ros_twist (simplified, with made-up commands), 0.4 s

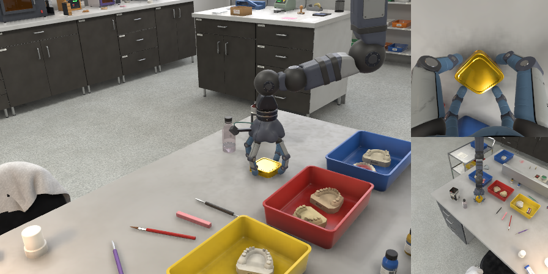R 149 -160 19, 0 0 -100, -100 0 0, 87, tips 0 -52 146, 51 0 147, 0 51 147, -51 0 147. Camera 1025 466 600, -64 -64 -41, -69 72 -5

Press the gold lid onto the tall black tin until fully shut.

twist: {linear: {x: 0.001, y: 0.000, z: -0.003}, angular: {x: 0.00, y: 0.00, z: 0.00}}
gripper: {position: 0.063}
thumb: {thumb_x: 0.000, thumb_y: 0.013, thumb_z: 0.000}
index: {index_x: 0.000, index_y: 0.001, index_z: 0.001}
middle: {middle_x: 0.000, middle_y: -0.002, middle_z: 0.001}
ring: {ring_x: 0.000, ring_y: 0.001, ring_z: 0.001}
